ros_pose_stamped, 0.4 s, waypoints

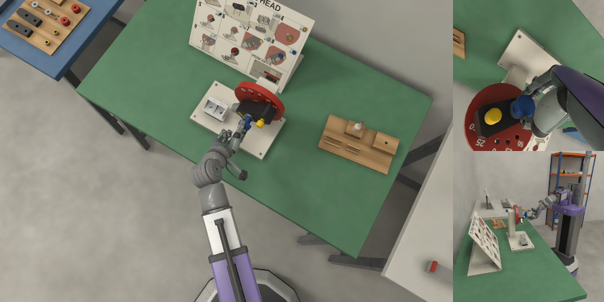R 749 127 213, 90 -43 -1, 5 12 -99, 31, tips 6 23 121, 24 68 123, 7 70 122, -8 29 64, -17 31 56. Base. Camera 391 129 1201, 27 4 -96, 11 -99 -1
pose: {position: {x: 0.7492, y: 0.1272, z: 0.2134}, orientation: {x: -0.339, y: 0.623, z: -0.568, w: 0.417}}
gripper: {position: 0.0308}
thumb: {thumb_x: 0.0060, thumb_y: 0.0233, thumb_z: 0.1212}
index: {index_x: 0.0244, index_y: 0.0681, index_z: 0.1227}
middle: {middle_x: 0.0072, middle_y: 0.0700, middle_z: 0.1224}
ring: {ring_x: -0.0075, ring_y: 0.0286, ring_z: 0.0635}
little: {little_x: -0.0169, little_y: 0.0315, little_z: 0.0560}
base: {forward: 0.0000, left: 0.0000, turn_left: 0.000}

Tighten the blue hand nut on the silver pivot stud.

pose: {position: {x: 0.7496, y: 0.1255, z: 0.2137}, orientation: {x: -0.337, y: 0.624, z: -0.565, w: 0.422}}
gripper: {position: 0.0311}
thumb: {thumb_x: 0.0061, thumb_y: 0.0223, thumb_z: 0.1213}
index: {index_x: 0.0245, index_y: 0.0694, index_z: 0.1227}
middle: {middle_x: 0.0071, middle_y: 0.0707, middle_z: 0.1226}
ring: {ring_x: -0.0080, ring_y: 0.0281, ring_z: 0.0635}
little: {little_x: -0.0165, little_y: 0.0315, little_z: 0.0567}
base: {forward: 0.0000, left: -0.0003, turn_left: 0.000}
